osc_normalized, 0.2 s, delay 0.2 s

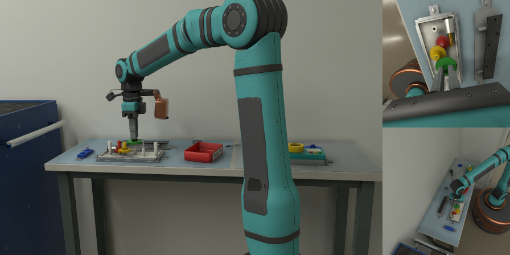R 486 429 82, 0 0 -100, 100 0 0, 11. Camera -713 104 379, 97 10 -22, 10 -99 -2

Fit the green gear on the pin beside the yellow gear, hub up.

[-0.001, 0.000, -0.029, 0.000, 0.000, 0.000, 1.00]
